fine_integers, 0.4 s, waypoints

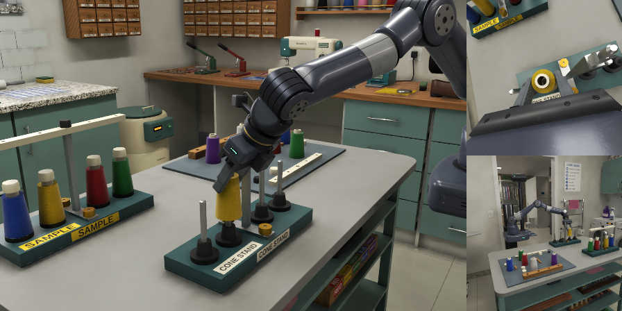R 448 572 965, 56 -2 -83, -4 -100 0, 44. Base. Camera -32 1207 1274, 56 -77 -31, -81 -59 -1
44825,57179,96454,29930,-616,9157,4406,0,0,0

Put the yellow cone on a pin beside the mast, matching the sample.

44847,57138,92208,29943,-602,9158,3411,0,-6,1
